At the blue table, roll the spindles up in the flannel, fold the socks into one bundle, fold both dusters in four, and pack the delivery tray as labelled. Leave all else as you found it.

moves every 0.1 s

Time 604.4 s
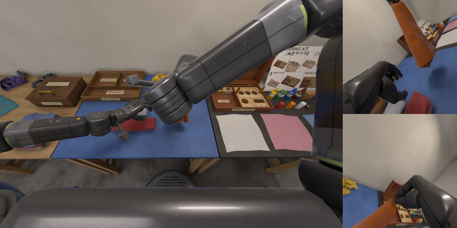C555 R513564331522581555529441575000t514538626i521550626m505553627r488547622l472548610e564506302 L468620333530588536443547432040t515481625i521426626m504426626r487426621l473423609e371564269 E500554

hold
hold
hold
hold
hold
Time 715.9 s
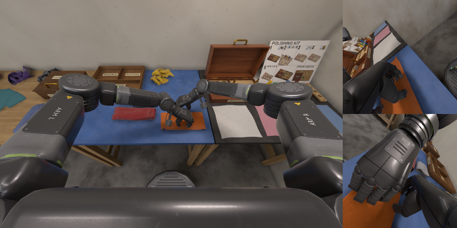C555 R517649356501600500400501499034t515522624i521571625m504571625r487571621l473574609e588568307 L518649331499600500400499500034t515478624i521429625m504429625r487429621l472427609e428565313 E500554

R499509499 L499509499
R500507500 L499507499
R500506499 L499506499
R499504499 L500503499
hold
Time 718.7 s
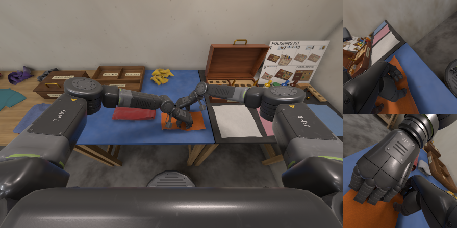C555 R517653356500600501400500500026t515526625i521566626m504567625r487568621l472568609e587571307 L518653332500600500400500500026t515474624i521433625m504433625r487433621l472432609e429568313 E500554

Ri500494500m500495500r500496500 Lt500495500i500505500m500505500r500505500l500505500
R500503498t499506499i500494499m500495500r500496500l500496500 Lt500495500i500506500m500505500r500505500l500505500
Rt499507499i500492499m500495500r500496500l500496500 Lt500495500i500506500m500505500r500505500l500505500
Rm500495500r500496500l500496500 Lt500495500i500506500m500505500r500505500l500505500
Rt500505500i500494500m500495500r500496500l500496500 L498503498t500495500i500506500m500505500r500505500l500505500
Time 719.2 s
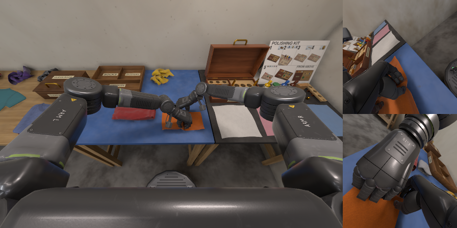C555 R516653356500600501400500500013t515531625i521560626m504559625r487562621l472562609e586571307 L518653332500600500400500499013t515467625i521439626m504440625r487441622l472440609e429568313 E500554

Rt500505500i500494500m500495500r500496500l500496500 Lt500495500i500507500m500505500r500505500l501505500
Rt500505500i500498500m500495500r500496500l500496500 Lt500494500i500507500m500505500r500505500l501505500
Rt500506500m500495500r500495500l500496500 Lt500494500i500508499m500505500r500505500l500505500
Rt500507500m500495500r500495500l500496500 L498503498t500493500i500502499m500505500r500505500l500505500
Rt500508499m500494499r500495500l500496500 Lt500491499m500506500r500505500l500505500
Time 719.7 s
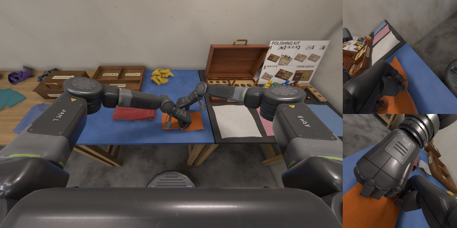C555 R516653356501600501400501500005t515535626i521558626m504553626r487555621l472556609e587571307 L518653332499600500400499499002t515463626i521445627m504448626r487449622l472447609e429568313 E500554

Rt500503499m500494499r500495500l500496500 Lt500496499m500506500r500505500
R500503499t500509498i500496499m500498499r500494500l501495500 Lt501491497i500508498m500502499
R500502499t501516495i499492498m500497498 Lt502483494i499512497m501504497
Rt502524491i499489496m501495497 L498502499t503476490i499515495m501505496
R499502498t502523491i499489496m501494497 L498502498t503475490i499515495
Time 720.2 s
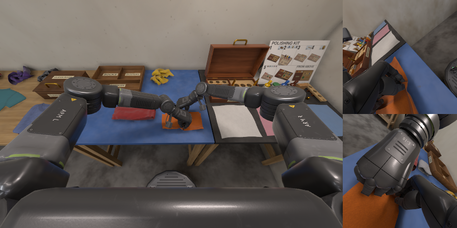C555 R517653356501600501400501499000t515540625i521554625m504551625r487548621l473550609e586571307 L518653332499600500400499500000t514461625i521447626m504449626r487453622l472451609e429568313 E500554

Rl500499500
R500503498
L498503498
Rm500494497
hold
Lm501507497
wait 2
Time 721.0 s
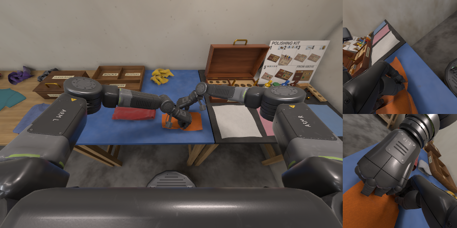C555 R517653356501600501400501500000t516541625i521554625m504551625r487547621l473549609e587571307 L518653332499600500400499500000t514460625i523448626m505448626r487453622l472451609e429568313 E500554

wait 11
R500497499 L499497497
R500491499 L498492497
R500487499 L499487498
R499485499500500501500 L499485498500500499500t504476490
R499485499 L500485498
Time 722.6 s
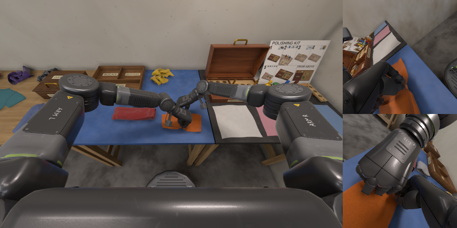C555 R517649355500600500400500500000t516541625i521555626m504550625r487547621l473549609e588569307 L517649332499600500400499500000t514460625i523448626m505448626r487453622l472451609e428565312 E500554

R499486499499500500500 L499487498
R500491500 L500491498i497513495
R500496500
hold
hold
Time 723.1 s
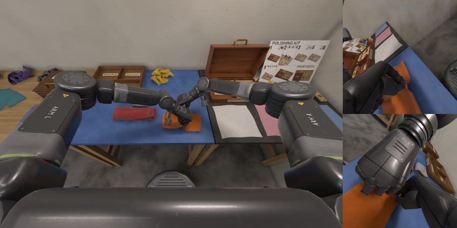C555 R517645355500600499400500499000t516541625i521555626m504550625r487547621l473549609e589567307 L518645331500600500400500500000t513460625i521448626m505448626r487453622l472451609e427563313 E500554

hold
R499503499 L499503498502500500500
R499507499 L499507498504500500500
R499508500501500500500 L500509498504500500500
R500508500 L500508498505500499500e506497502
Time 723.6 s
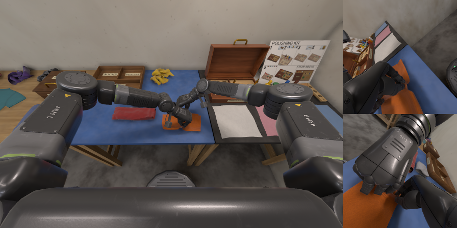C555 R517648356500600500400500500000t516541625i521555626m504550625r487547621l473549609e588569307 L518648332500600505400500500000t513460625i521448626m505448626r487452622l472451609e428563313 E500554

R500508499 L500508497505500499500
R499508499 L500507497504500500500
L499505498503500500500
hold
hold
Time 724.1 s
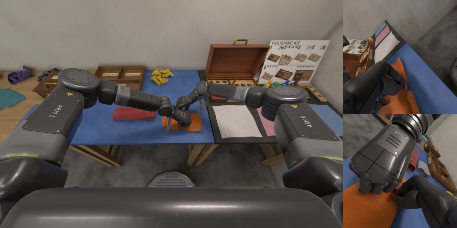C555 R517651356500600500400500500000t516541625i521555626m504550625r487547621l473549609e588571307 L518651331500599510400500500000t513460625i521448626m505448626r487452622l472451609e429562313 E500554

R500499499
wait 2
Rt500511495i499496498m501502499r499507501l498507502
Rt499491500i500511500m500514501r499517502l496518502
Rt499478501i500515500m500527502r499525501l500527500
Rt499473500i500520499m500522500r501518500
Rt500481500i500514500r502509498
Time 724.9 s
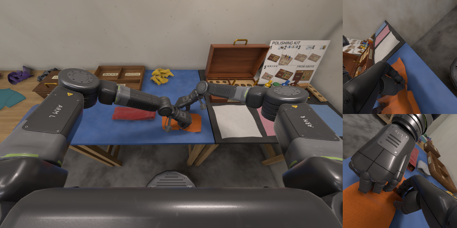C555 R517651356500600500400500500031t515525625i521569626m504573627r486570623l471573610e588571307 L518651331500599510400500500000t513460625i521448626m505448626r487453622l472451609e429562313 E500554

Rt500492499i500507500r501507499l501505499
Rt500499500
hold
hold
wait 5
R500498499500500501500
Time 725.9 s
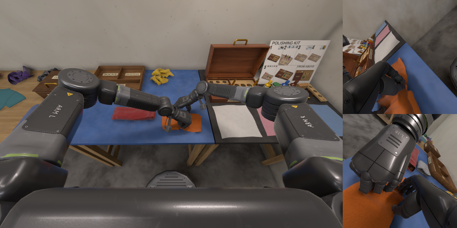C555 R517651356500600500400500500044t515517624i521576625m504576625r487577622l472578609e588571307 L518651331500599510400500500000t513460625i521448626m505448626r487453622l472451609e429562313 E500554

hold
hold
R499498499
R499495498e500493502
R499491497500500499500e501490502
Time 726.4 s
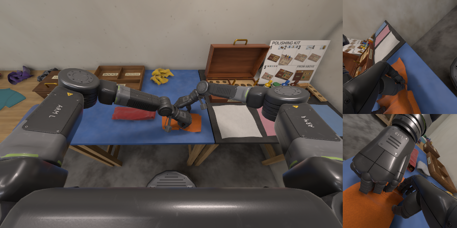C555 R517650355499600500400499500044t515517624i521576625m504576625r487577622l472578609e588570307 L518651331500599510400500500000t513460625i521448626m505448626r487453622l472451609e429562313 E500554

R500490496
R500491494
R501494494
R500497495
R500500495
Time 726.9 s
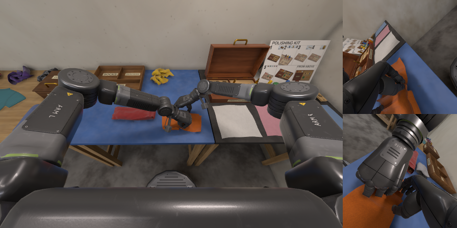C555 R517647353500600500400500500044t515517624i521576625m504576625r487577622l472578609e590567306 L518651331500599510400500500000t513460625i521448626m505448626r487453622l472451609e429562313 E500554

R500501495
R500500496
hold
hold
hold
R499501499501500499500t500505500i500495500m500495500r500495500l500495500
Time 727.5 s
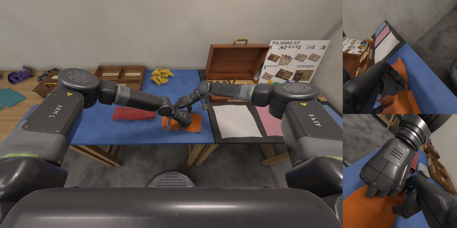C555 R517647352500600500400500500044t515518624i521576625m504576625r487577622l472578609e591567306 L518651331500599510400500500000t513460625i521448626m505448626r487453622l472451609e429562313 E500554

R499504499
R499505499i500495500
R499505499t500506499m500499500
R499504499t500501500
R499504499
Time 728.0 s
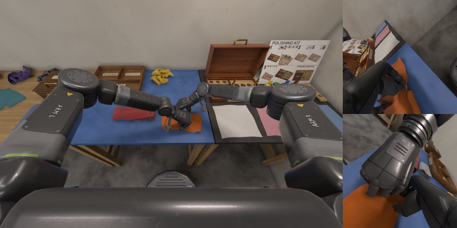C555 R517650352501600501400501500031t515525624i521571625m504571625r487572622l472574609e590568306 L518651331500599510400500500000t513460625i521448626m505448626r487453622l472451609e429562313 E500554

R499504499
R499504499
R500503499
hold
hold
hold
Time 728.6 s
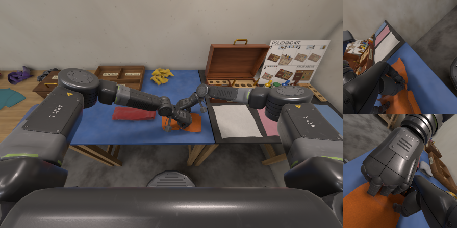C555 R517652352501600501400501499033t515523624i521570625m504571625r487572622l472574609e590570306 L518651331500599510400500500000t513460625i521448626m505448626r487453622l472451609e429562313 E500554

R499498499500500499500
R499499499
R499501499
R500502499
R500502499
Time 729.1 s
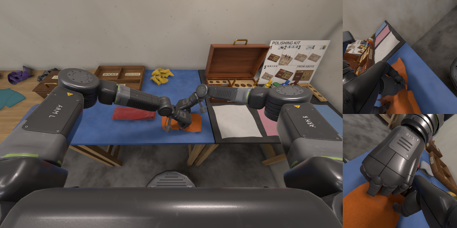C555 R517653352502600501400502499033t515523624i521570625m504571625r487572622l472574609e589570306 L518651331500599510400500500000t513460625i521448626m505448626r487453622l472451609e429562314 E500554

R500503499m500500501
Ri500501500
hold
hold
Rt500505500i500496500m500495500r500495500l500495500
hold
